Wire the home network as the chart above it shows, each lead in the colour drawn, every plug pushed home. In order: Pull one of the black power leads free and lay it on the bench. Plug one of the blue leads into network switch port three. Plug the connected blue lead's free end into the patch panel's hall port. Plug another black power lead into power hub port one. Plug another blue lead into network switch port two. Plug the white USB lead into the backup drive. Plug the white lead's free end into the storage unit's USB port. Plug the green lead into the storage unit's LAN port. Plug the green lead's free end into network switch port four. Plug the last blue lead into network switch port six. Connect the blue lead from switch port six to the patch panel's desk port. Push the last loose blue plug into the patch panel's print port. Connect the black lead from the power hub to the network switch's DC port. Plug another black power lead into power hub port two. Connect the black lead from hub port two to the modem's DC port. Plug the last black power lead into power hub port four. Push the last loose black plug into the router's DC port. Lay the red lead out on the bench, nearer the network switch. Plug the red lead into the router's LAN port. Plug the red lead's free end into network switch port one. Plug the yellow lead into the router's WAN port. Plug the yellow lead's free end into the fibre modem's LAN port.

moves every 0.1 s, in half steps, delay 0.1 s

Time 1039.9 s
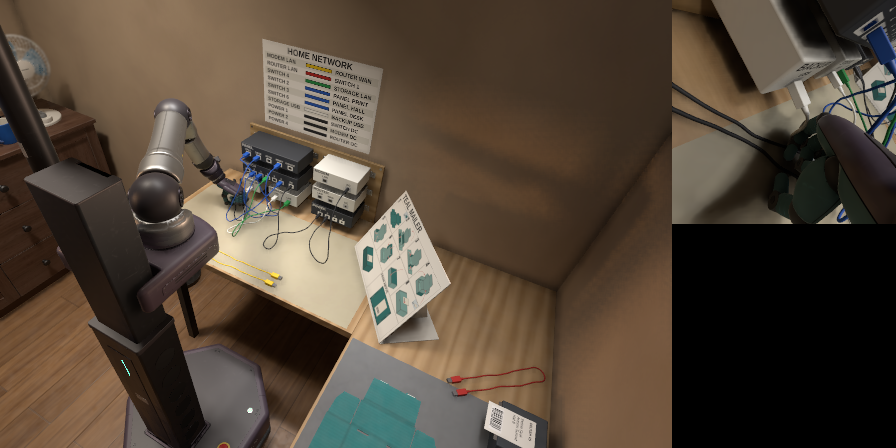C540 R415749565501599483600499501007t517531606i518563608m506543574r490540566l479539559e389629516

Ri500499499
Rt500505500i501495500
hold
Ri500495500
Ri500495500
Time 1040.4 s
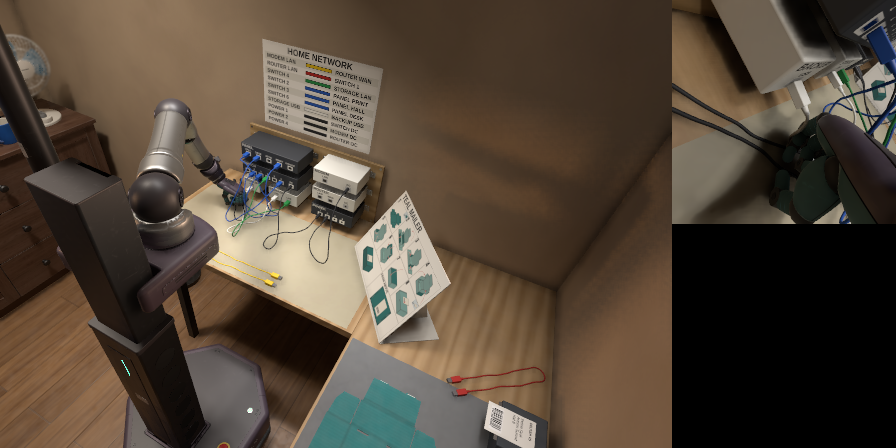C540 R415749565501599483600499501001t517535606i518559608m506543574r490540566l479539559e389629516

Rt500501500i500495500
Rt500501500i501495500
Rt500497500i501495500
Ri501495499
Ri500495499
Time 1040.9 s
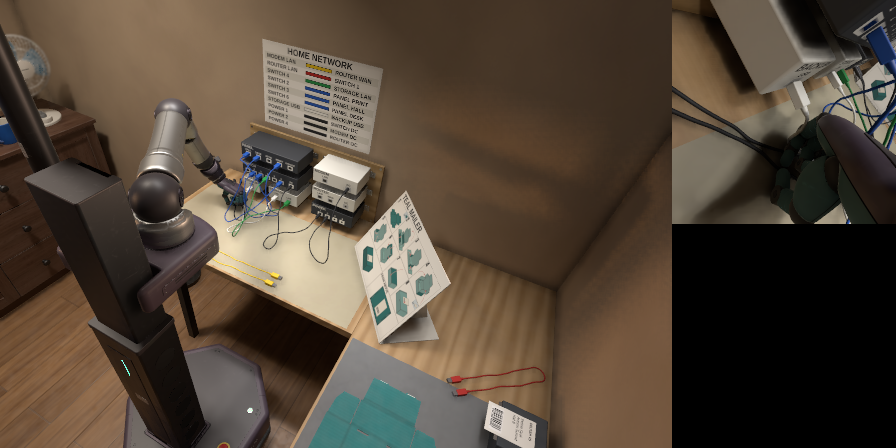C540 R415749565501599483600499501000t517534606i519553608m506543574r490540566l479539559e389629516

Ri500495499
Rt500499500i501495499
Rt500503499i500498499r500500499
Rt501506498i501496497m500500498r500500497l500500498
Rt501508497i501495496m500500497
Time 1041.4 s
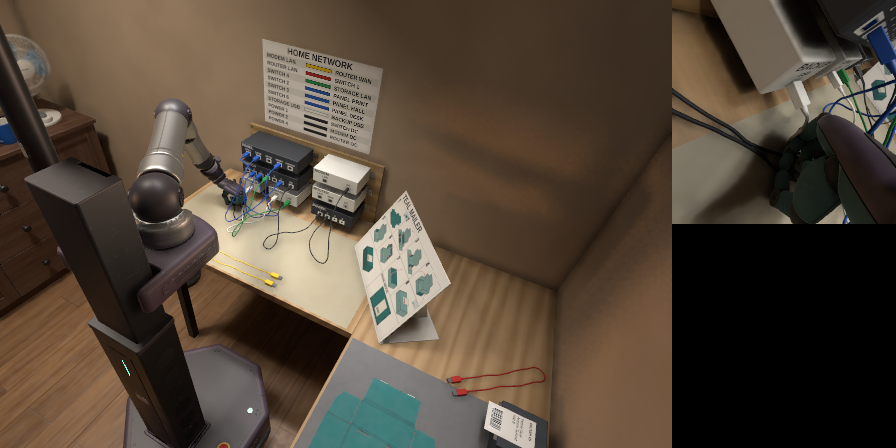C540 R415750565501599483600499501000t517536606i520549607m506543573r490540565l479539559e389629516

Rm500500497r500500497l501500497
Rt501507498m500500497r500500497
Rm500500497r500500497l501501498
Ri501494496m500500497r500500497l500500498
Rt501506497m500500497r500500497l500500498
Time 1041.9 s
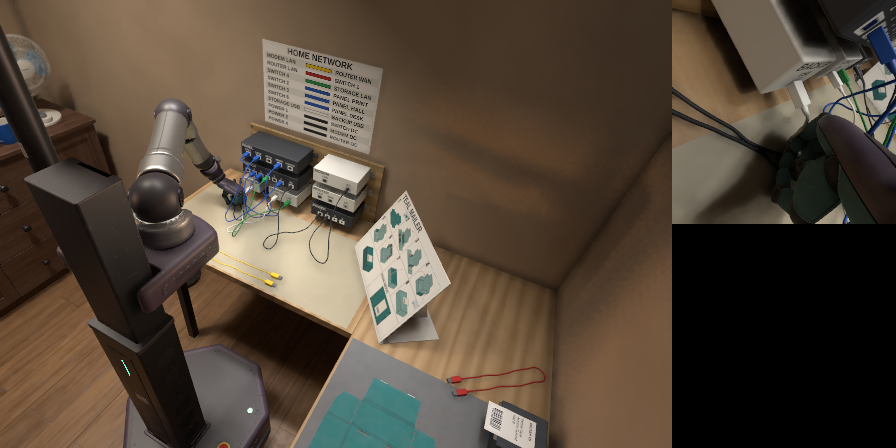C540 R415749565501599483600499501000t518537606i520550607m506543568r490540561l479540555e389629516

R499500498m500500497l500500498
Rm500500497r500501497l500501498
Rl500501498
Rm500501498
R492486498498500501500r499501499l500501499
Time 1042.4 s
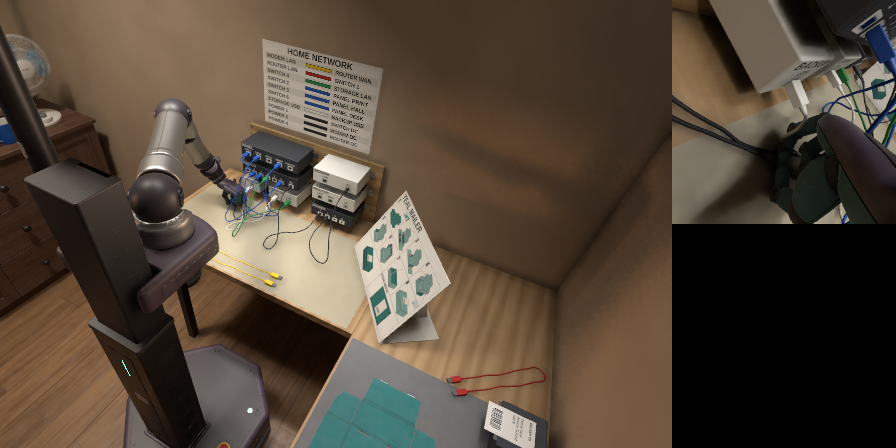C540 R415749565501599483600500500000t519537606i522549607m506544564r490541557l479541552e389629516

R485468493m500501499
R459460480498510501500m500501499r499502499l500501499
R430460459500522500500
R402472439500534500500
R393484426500542500500e456484486
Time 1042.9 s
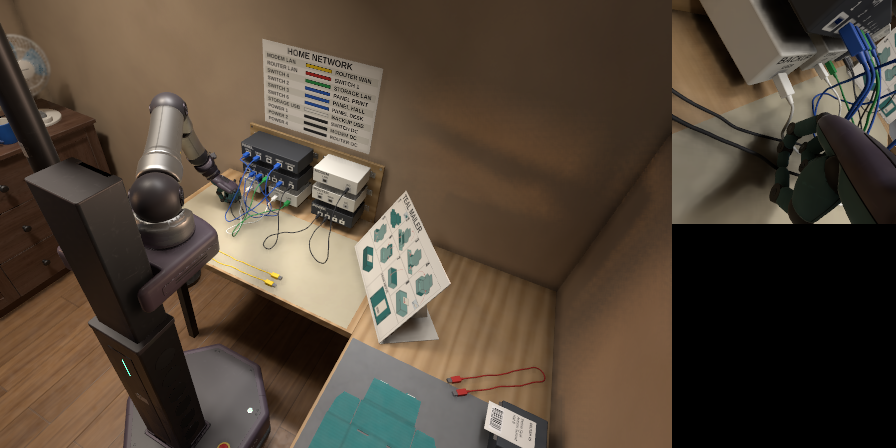C540 R406744560498599483600500491000t519537606i523549608m506545563r490543556l478542551e385623514

R391492420500548500500e462490487
R396496416500550500500e468492488
R396498414498550501500
R398500413498550501500
R401502413498546501500
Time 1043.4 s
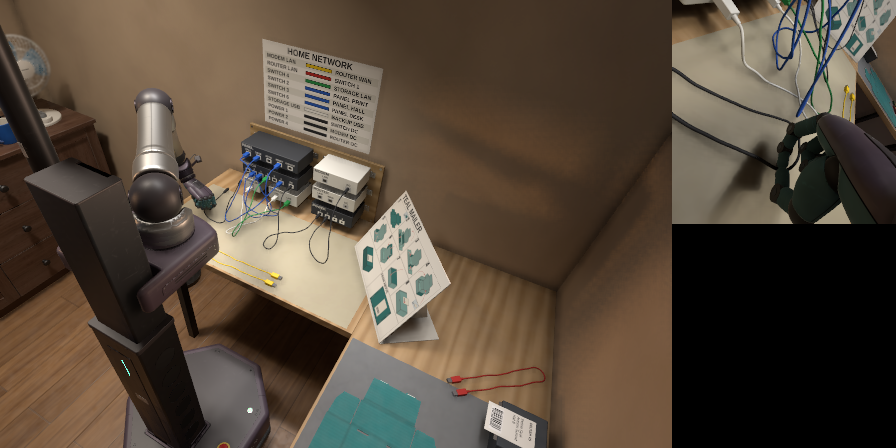C540 R384743544493599485591500458000t518537606i522547606m506545563r490543556l478542551e377620511

R406506417498542501500t500507497i499495498
R423518432498530501500
R447530452i500495496
R471530472i501494496
R488520486500502500500
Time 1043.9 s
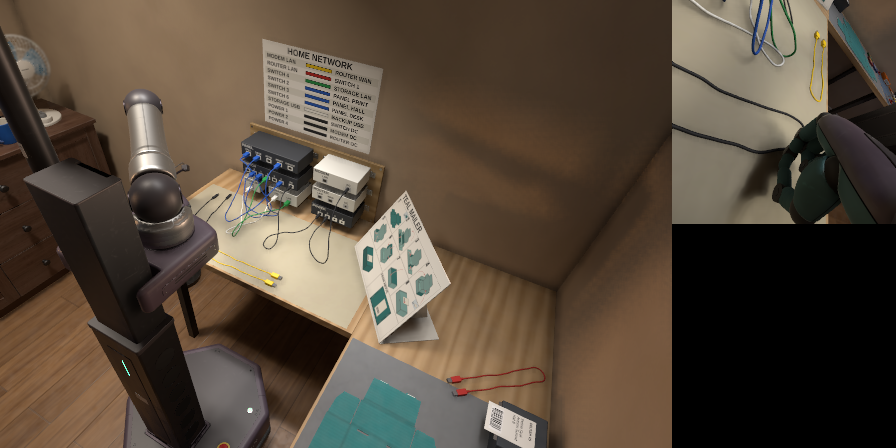C540 R369747531490598486581500441000t517538606i520548607m506545563r490543556l478542551e371622509

Ri501497497
hold
hold
Rt501503499i500499499m500500499r500501499
Rt501501499i500500499m500500502r500500501l501500501
Rm500499503r500499503l501499502
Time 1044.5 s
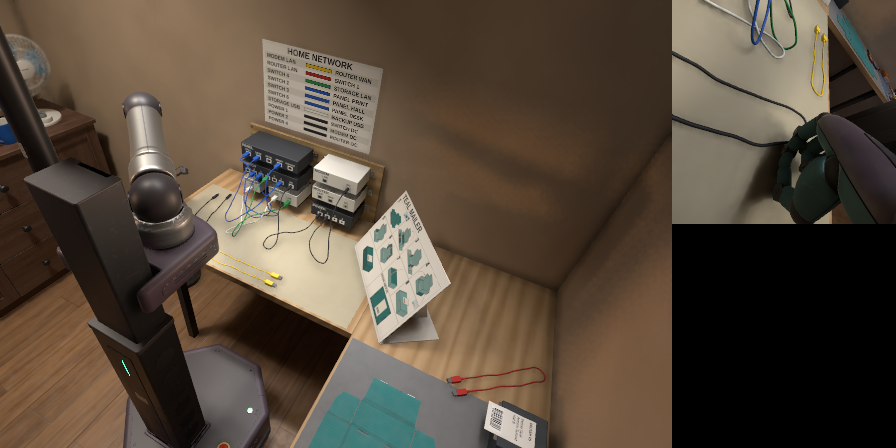C540 R369748531490598486580500440000t517539606i520550607m506545562r490543556l478542551e371623509

Rm500499504l501499503
R502496499i500499500m500499503r500499503
Rm500500502l500499502
hold
Rm500500501
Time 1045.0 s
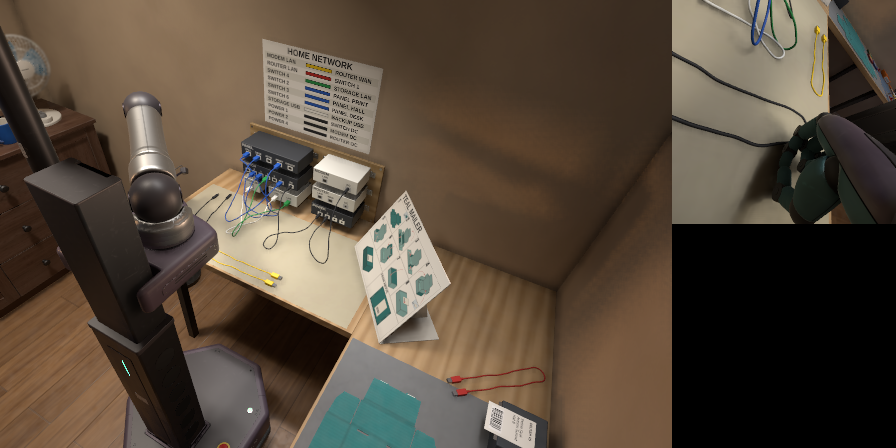C540 R369748531490598486580500440000t517539606i520550607m506544568r490541560l478540555e371623509

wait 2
R501488497
R501476497
R501466497
R501464497
R501474497i500498499
R501484497
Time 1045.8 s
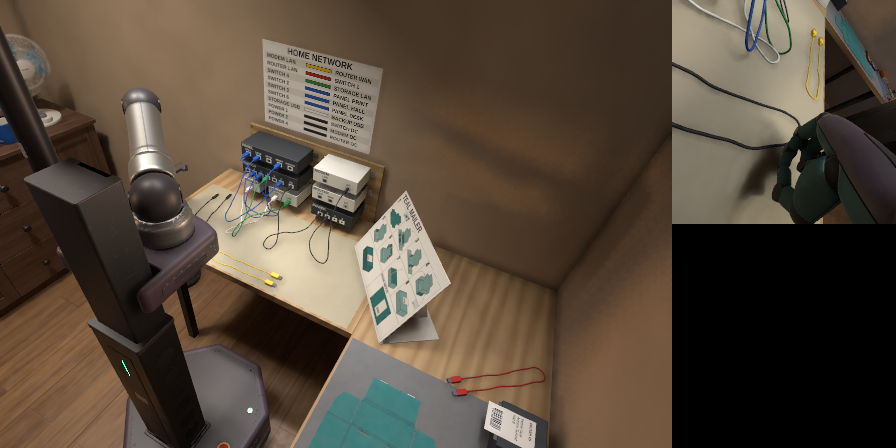C540 R369743531490598486580500440000t517539606i520550607m506544568r490541560l478540555e371618508

hold
Rt501502500
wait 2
Rt500501500i499501502
Rt501494507i497512512m500500501r500500501
Rt499475518i495533519m500500502r500500502l501500501
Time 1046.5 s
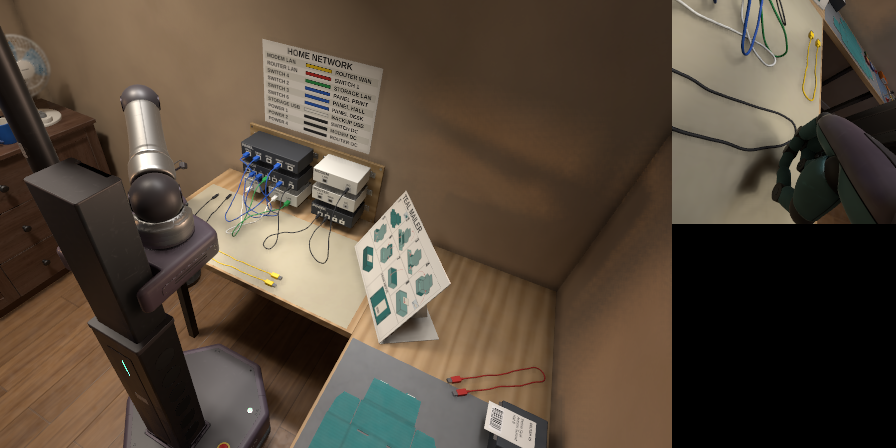C540 R369742531490598486580500440000t517537608i518553612m506544568r490541560l478540555e371618508

Rt497458516i495547513m500500505l501500502
Rt498462509i499540503m500500505r500501503l500500502
Rt500476500m500500504r500500502
Rt500489498i501508498r500500502l500500502
Rt499494498
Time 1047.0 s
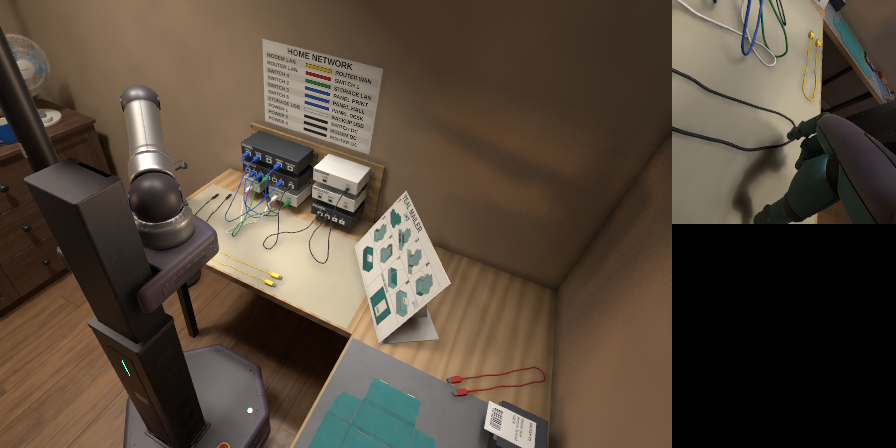C540 R369742531490598486580500440068t516491624i515605624m506544574r490542564l478540557e371618508

Rr500499501
Rr500499501l501500501
hold
Rr500499501
R502496499l500499501
R502476499e509484499
R502452499
R501432497
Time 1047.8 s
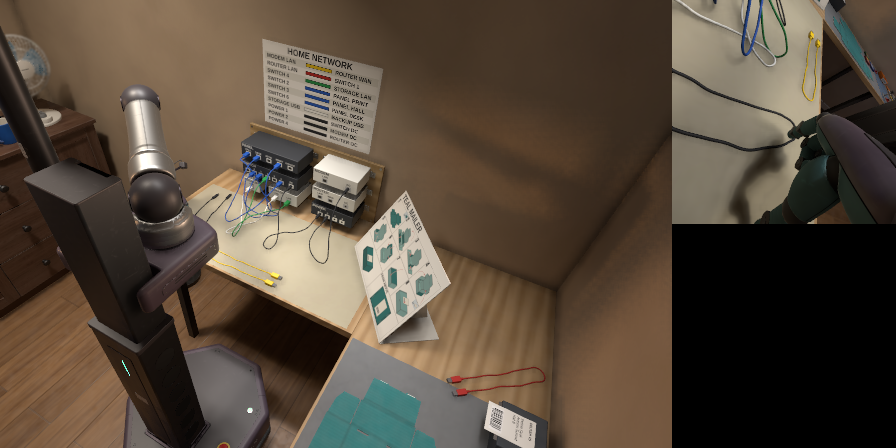C540 R369741531490598486580500440072t515488623i515606624m506544574r490540566l479539560e372615508

R501428497
R501444497
hold
hold
hold
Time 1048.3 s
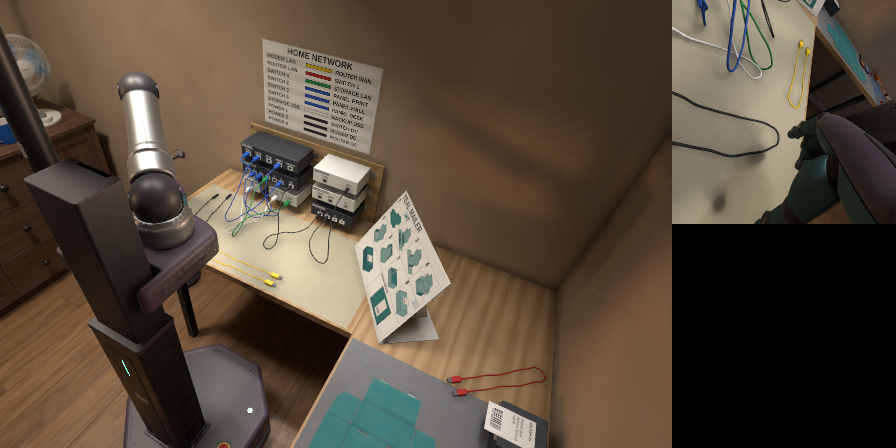C540 R369730531490598486580500440072t515488623i515606624m506544574r490540566l479539560e373608505

hold
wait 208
R515490514507498495500t500506502i500497501
R531480530515494490500t501516501i500489502
R545470547525490483500t500517498i500489502
R549466553534488479500t500512495i500487496
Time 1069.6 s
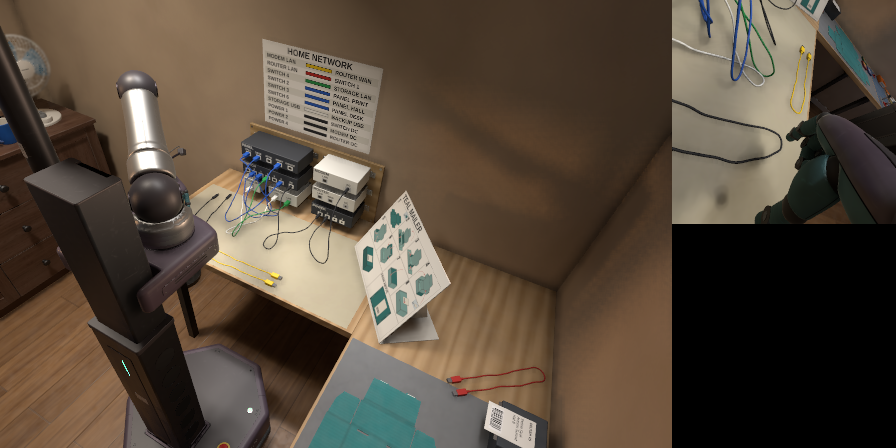C540 R372727535494600492582500442052t515502624i515596626m506544574r490540566l479539560e373606504

R552466557539486475500t500510489i500490492
R555466559541486474500t501510485i501488484
R557472561541484474500t501512488i501489486e451488468
R555480559542484476500t501512493i501490491e436502464
R545510547537486479500t501509498i501490497e417532465
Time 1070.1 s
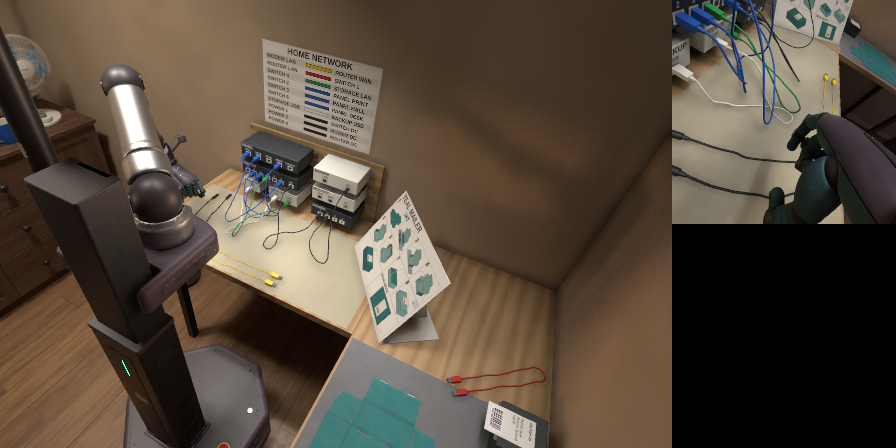C540 R384722549511598519587500451025t516520607i516576608m506544574r490540566l479539560e365602498

R529536531530490484500t501509499i501489499e413558470
R516538516519494489500t500499499i500499499l500500499e435554480
Rt500498500i501497500l501500500
Rt500499500i500499500
Rt500499500i501495500m500500499r500500499l500500499
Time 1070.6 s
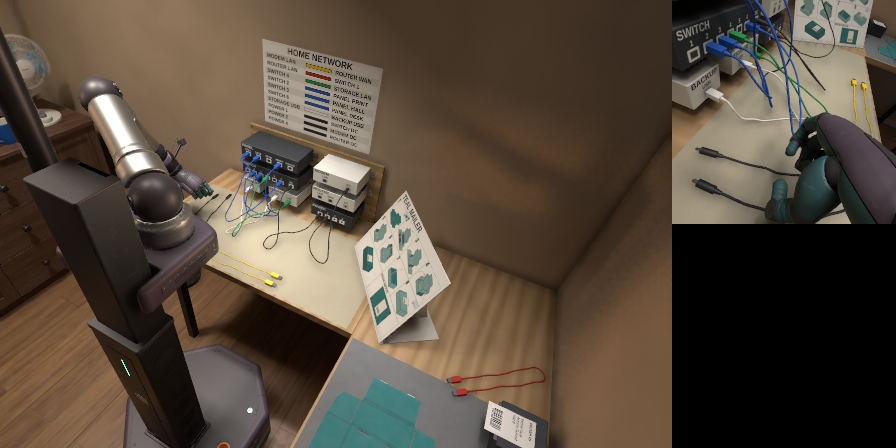C540 R388727554517593533589500455017t517524606i518567607m506544574r490540566l479539560e353609494

Rt500502500i500497500m499500500r500501500l500501500
Rt500501500i499500500m500500501
Rt500504499i500498499m500500499l501500500
R500502510498500501500t500501500i500499500m501500500
R499510530493500505500t500502499i500497499m500500499r500500499l500500499e508528519
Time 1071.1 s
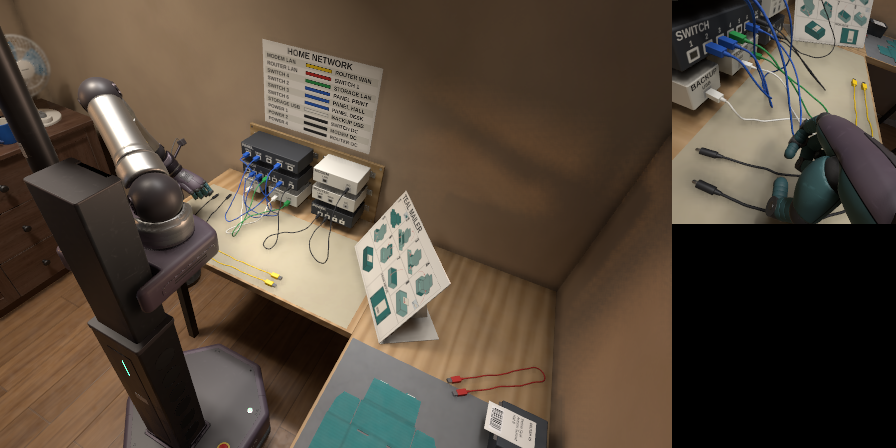C540 R388727554517593533589500455012t517527606i518564607m506544573r490541566l479539559e353609494

R497522558484502509500t501502501i500500501m500500501r500499500l500500501e526552541
R495538584473502514500t500502500i500499500l500500501
R494554582470502516500t500500501i500501501r500500501
R496570561473502517500t500501500
R499566530479502512500
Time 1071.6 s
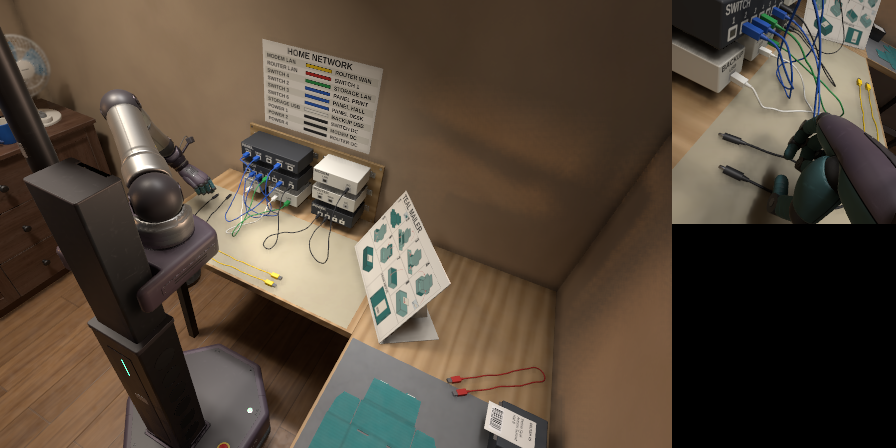C540 R387735568509598517589500454010t517529606i518564608m506543574r490540566l479539560e362624505

R500542510
R500518500
hold
hold
hold
R510506518
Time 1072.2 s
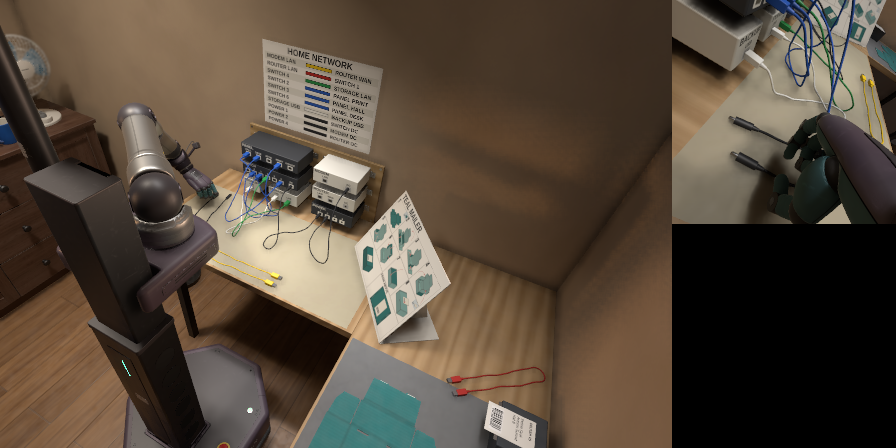C540 R387741569507599512589500454009t517530606i518564608m506543574r490540566l479539560e366631508

R518514534
R524526542
R523536537
R513538523
R508534512
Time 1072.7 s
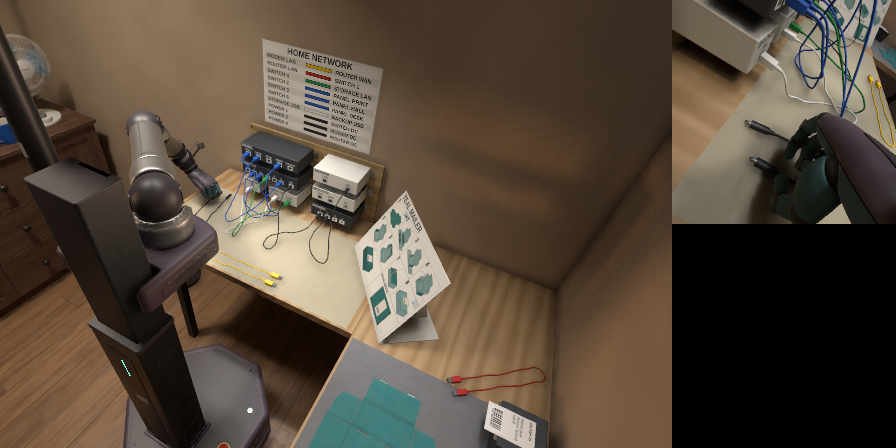C540 R390746575507599512589500453009t517530606i518564608m506543574r490540566l479539560e371641511

R501522502
hold
hold
hold
Rt500505500i500495500
hold
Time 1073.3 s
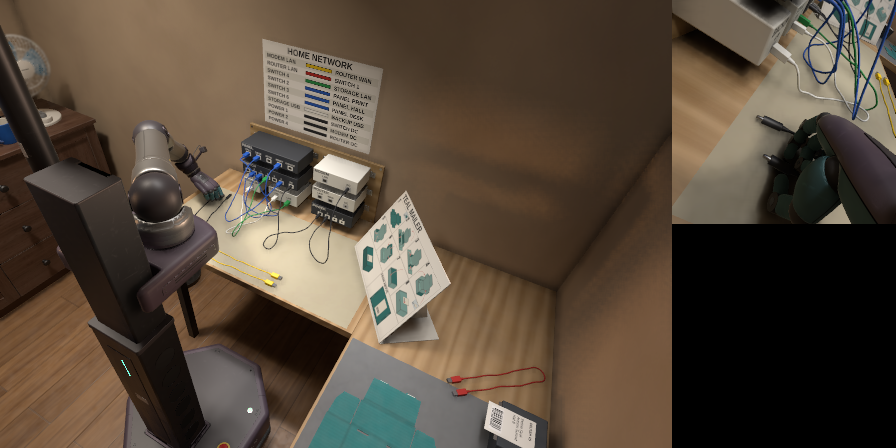C540 R390750576507599512589500454009t517530606i518564608m506543574r490540566l479539560e371645511

Ri500495500
Ri501495500
Rt500501500i501495500
Ri500500499
Rt500500499i500498498r500500499l500500499
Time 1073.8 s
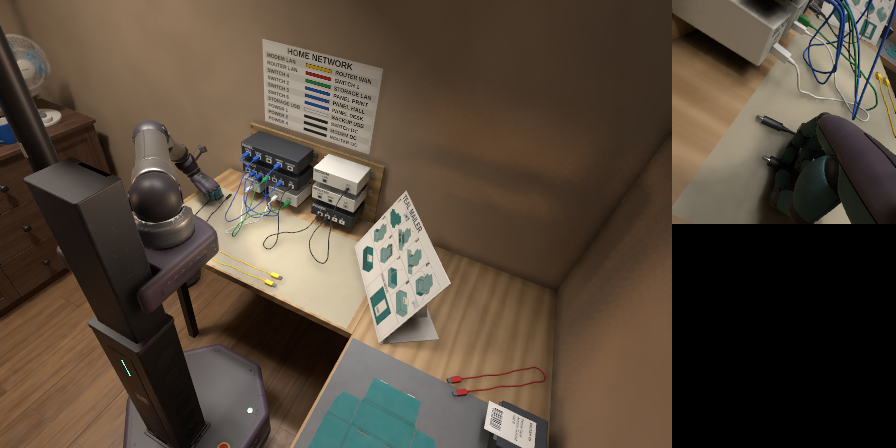C540 R390749576507599512589500454001t517534607i519557609m506543574r490540566l479539560e371645511

Rt501502497i501496497m500500497r500500497l500500497
Rt501504497i501494497
Rm500500497r500500497l501500497
Rt500505498i501494498m500500497r500500497
Rm500500497r500500497l501501498
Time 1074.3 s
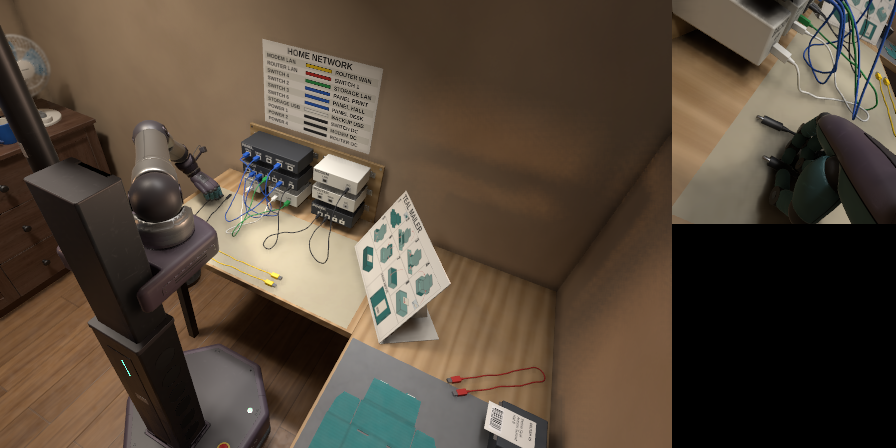C540 R390749576507599512589500454000t518535605i519556607m506544570r490540562l479539556e371645511

Rm500500497r500500497l500500498
Rt500506498i501494497m500500497r500500497l500500498
hold
R502480499t501510495i502490494m500500497r500501498l500501498
R502448499t502516491i503485490
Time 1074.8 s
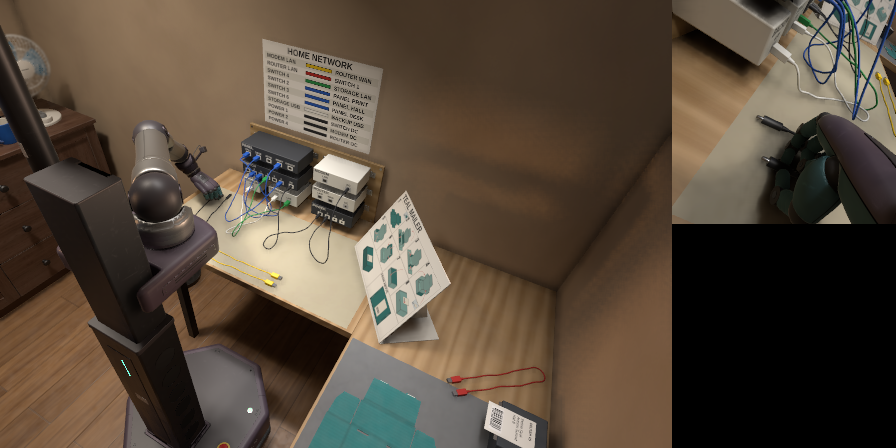C540 R390749576507599512589500454000t518535606i519556608m507544566r490540559l479540553e371645511

R499410496i502484490m500501498
R498382490t502517491m500501498r499501499l500501499
R491366480
R484362470i503484489r500501499l500501499
R479362459
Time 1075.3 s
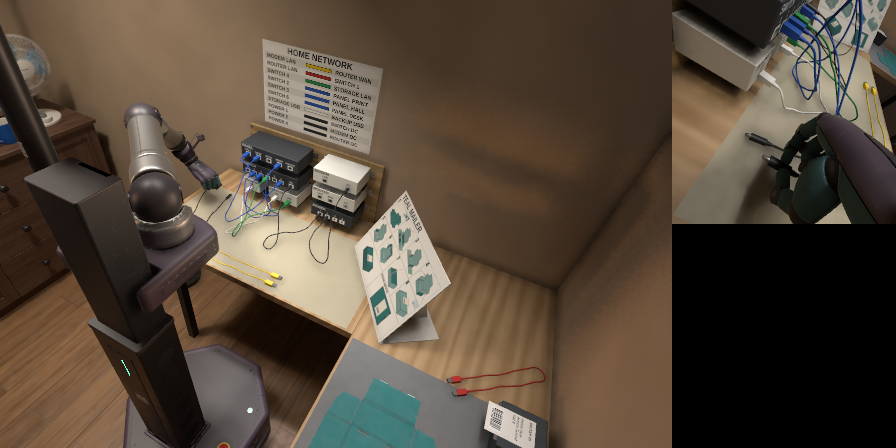C540 R389730575506599513589500454000t518536606i519556608m507545563r490542557l478541552e368623508

R472366449r500501499
R470368446500500500500
R467370442e492388442
R468370444
R469370441
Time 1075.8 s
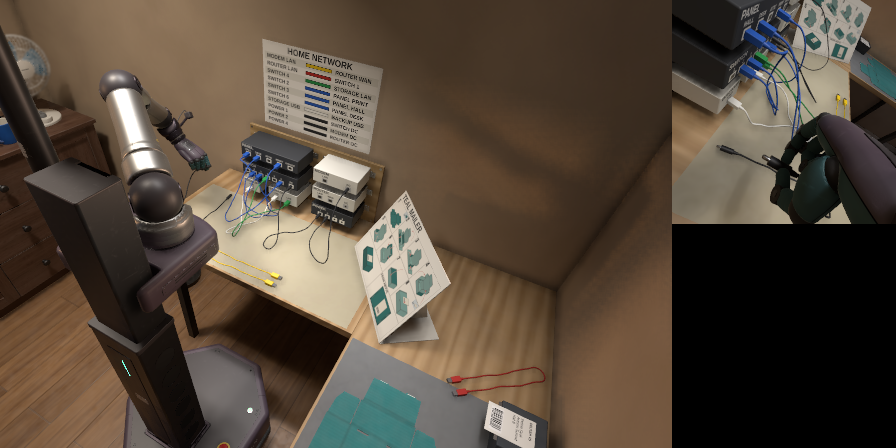C540 R383703565506599513589500454000t518536606i519556608m507545563r490542556l478542551e365599496

R467370442
R467370442
R467370442
R467370442
R468370444
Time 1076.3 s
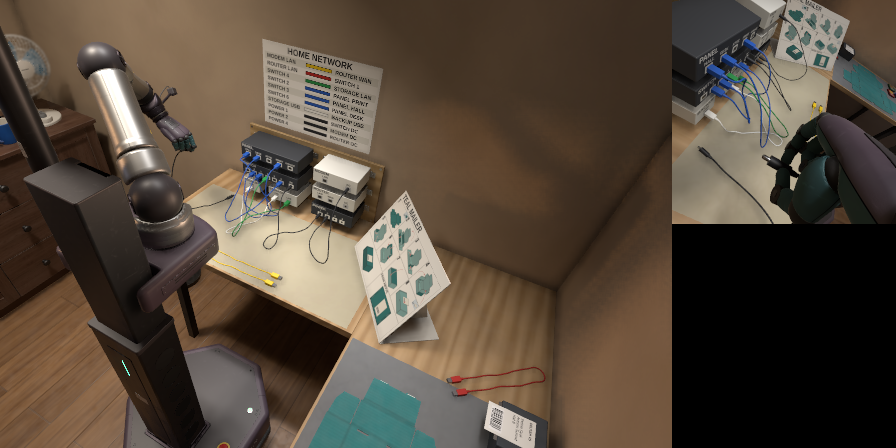C540 R376674553506599513589500454000t518536606i519556608m507545563r490542556l478542551e366580482

R470370443
R468370444
R469370441
R475372439
R489374435
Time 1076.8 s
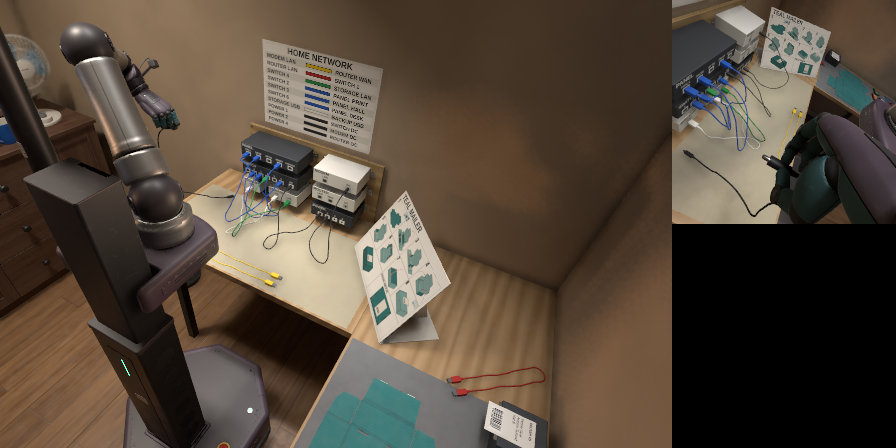C540 R370651543506599513589500454000t518536606i519556608m507545563r490542556l478542551e370568467

R517390430
R556412427
R591442427
R615466430
R627484434
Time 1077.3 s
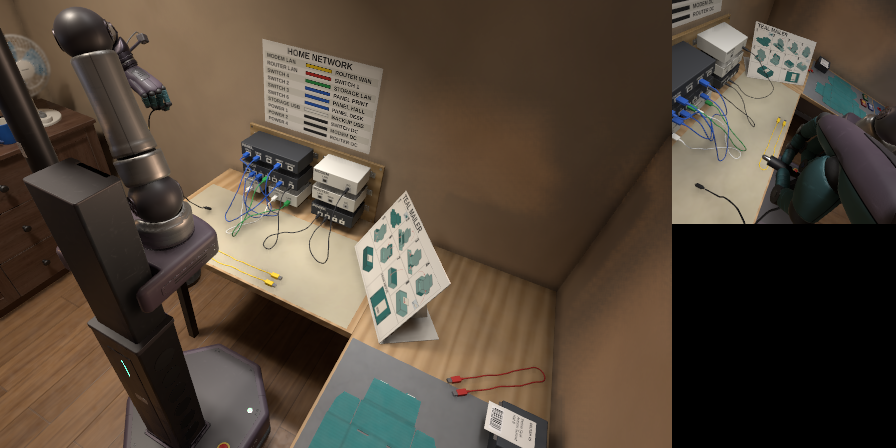C540 R378632530506599513589500454000t518536606i519556608m507545563r490542556l478542551e382558452

R631490436
R631494436
R631494436
R631496436
R631498436500500500500
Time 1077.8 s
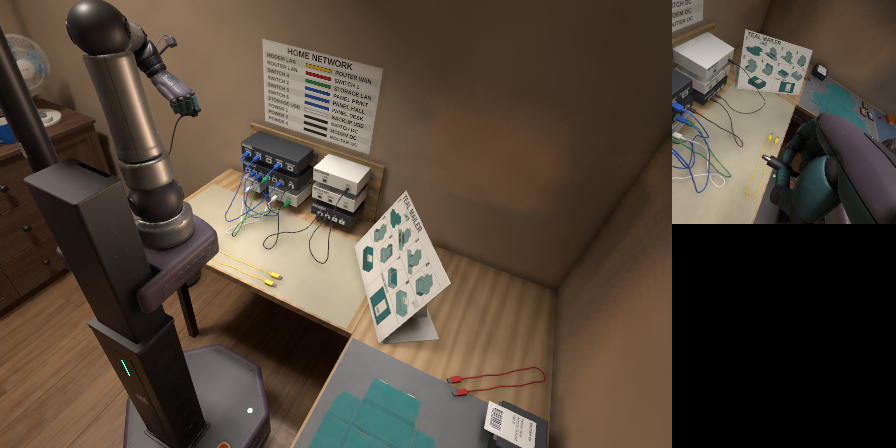C540 R404630517506599513589500454000t518536606i519556608m507545563r490542556l478542551e398552438

R630502434502500503500
R630504434503500508500
R631506433505500511500
R631506433506500513500
R630506434509500516500e551518411
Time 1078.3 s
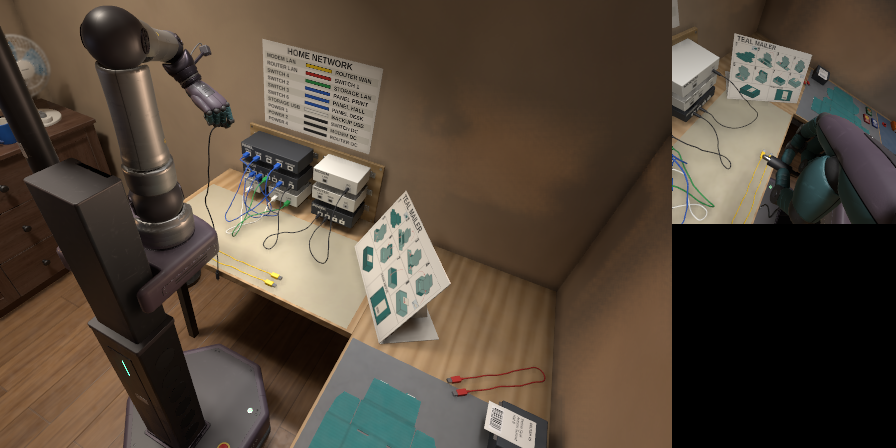C540 R433631503500599515589507454000t518536606i519556608m507545563r490542556l478542551e411552421

R630506434509500516500e535518417
R630508434510500518500e507516429
R630508434510500518500e477510450
R630508434509500516500e456502475
R628506435509500516500e452496501
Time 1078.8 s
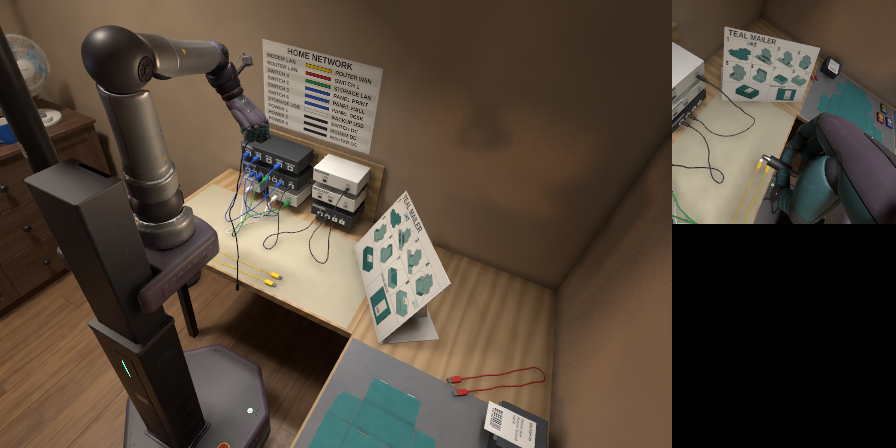C540 R456632492489597521587520455000t518536606i519556608m507545563r490542556l478542551e412555408

R630506434509500516500e453490530
R631506436510500518500
R629514437510500518500
R629524440510500518500
R620542448509500516500
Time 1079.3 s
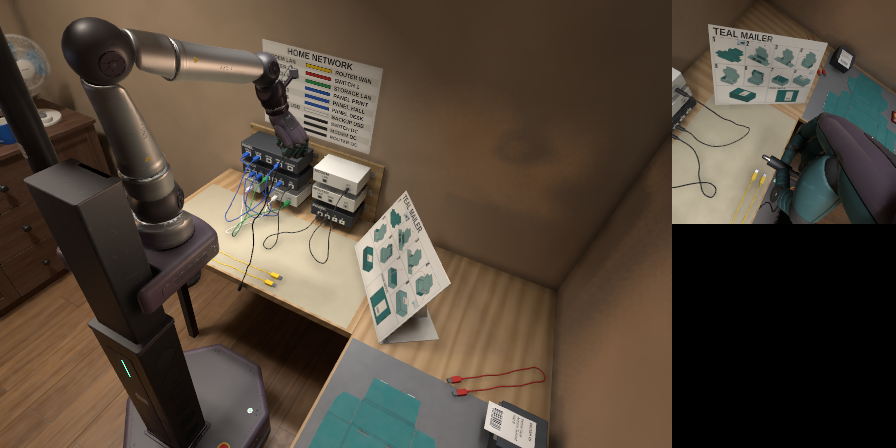C540 R482634479476593527583534457000t518536606i519556608m507545563r490542556l478542551e405552421

R612564459509500513500
R597588472509498513500
R582612482510498515500
R569628491511498516500
R555636498510500518500
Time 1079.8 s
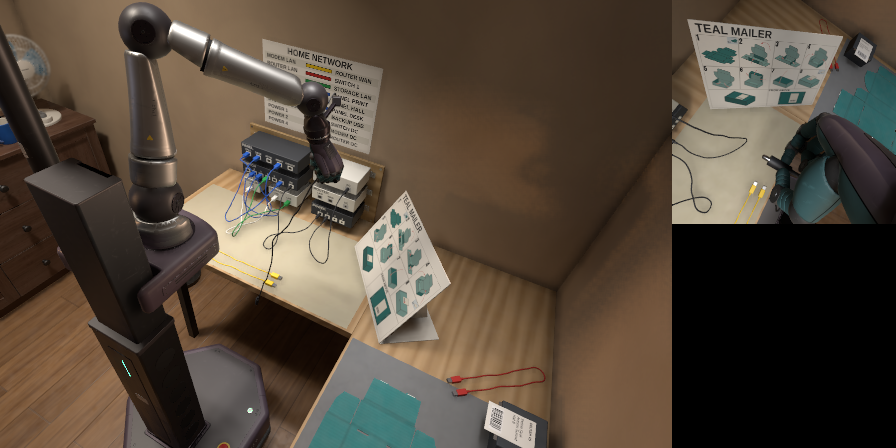C540 R502650473465588533579546460000t518536606i519556608m507545563r490542556l478542551e418558460

R546636510510500518500
R539636521510500518500
R532634536510500518500
R526632548510500518500
R520630557510500518500
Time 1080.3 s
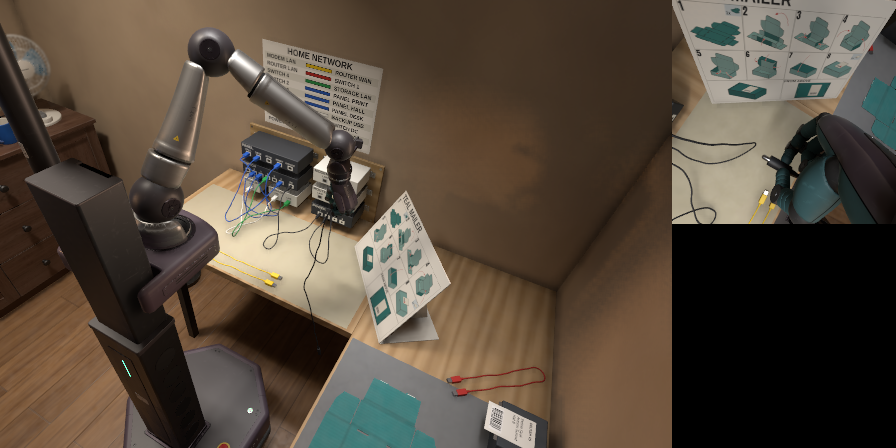C540 R511677476455581538572558463000t518536606i519556608m507545563r490542556l478542551e442572472

R516628562511500516500
R516626565511500516500
R514624566510500518500
R511624568510500518500e572602530
R506622571510500518500e564606529
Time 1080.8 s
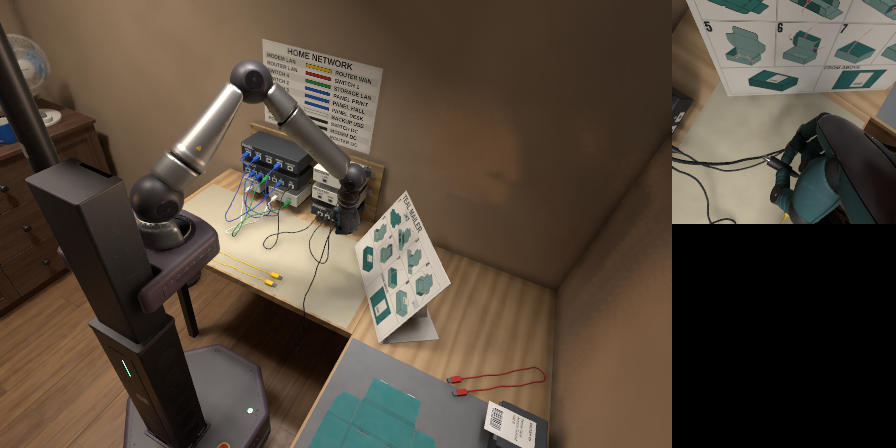C540 R515703489445571543564569468000t518536606i519556608m507545563r490542556l478542551e459590478

R499618576510500518500t502515492i504483488e554606528
R489614583509500516500
R486604588506500513500
R487596594506502508500t502517490
R495578591
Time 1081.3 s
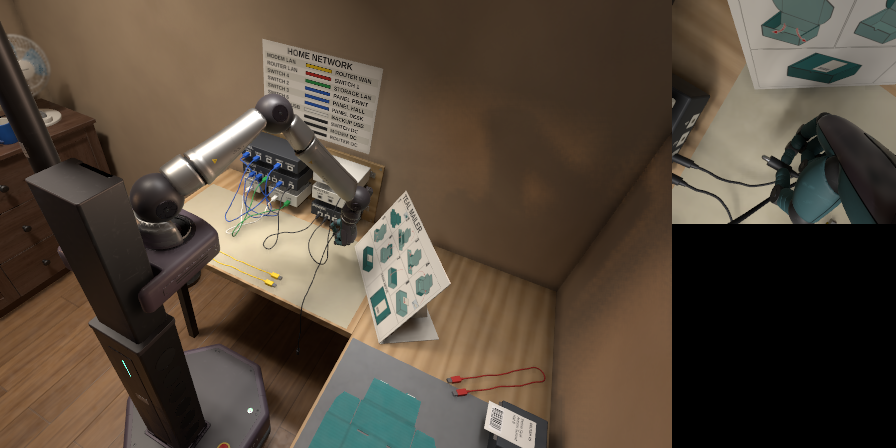C540 R514726506436562546556578472000t518536606i519556608m507545563r490542556l478542551e468611484

R501562579
R506540557
R503520532500500500500
R502506513
R499500503
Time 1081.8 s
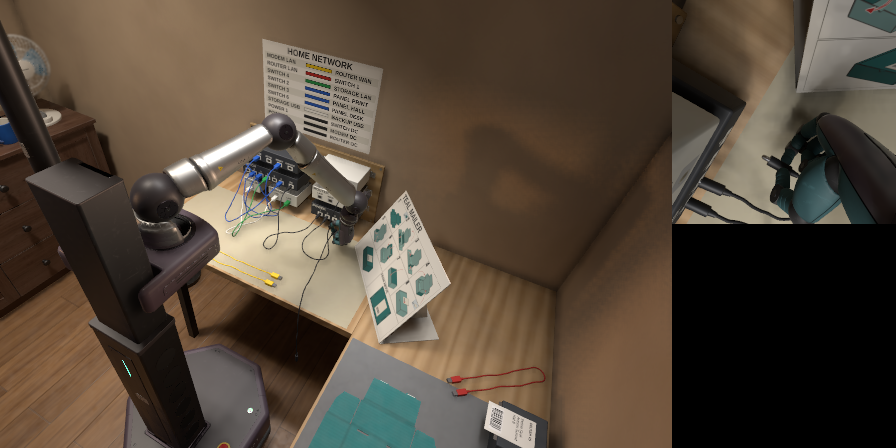C540 R514736519436560547554579473000t518536606i518556608m507545563r490542556l478542551e468621488

hold
hold
hold
hold
hold
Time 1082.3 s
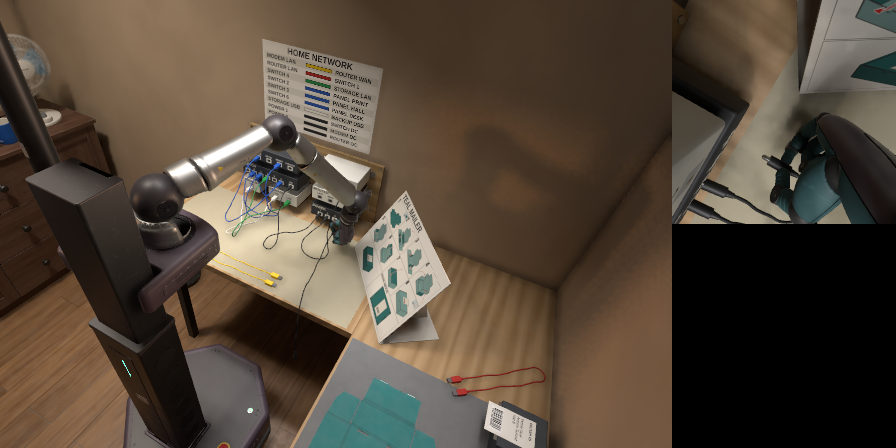C540 R514737519436560547554579473000t518536606i518556608m507545563r490542556l478542551e468621488

hold
hold
hold
hold
hold
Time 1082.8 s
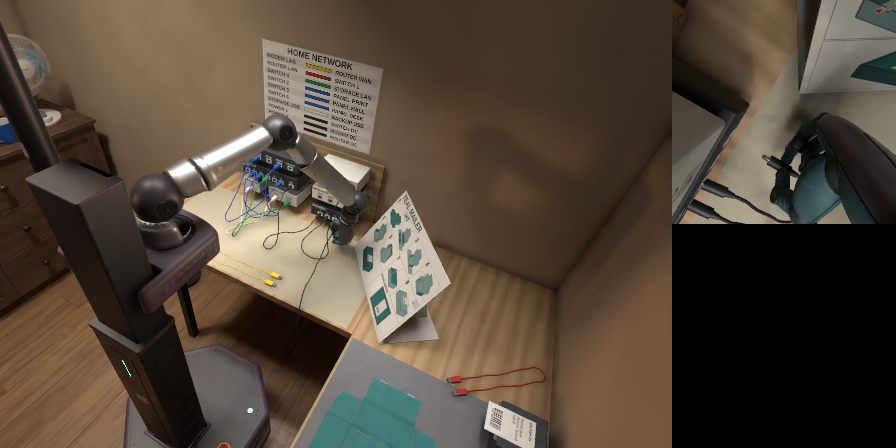C540 R514737519436560547554579473000t518536606i518556608m507545563r490542556l478542551e468621488

hold
hold
hold
hold
hold
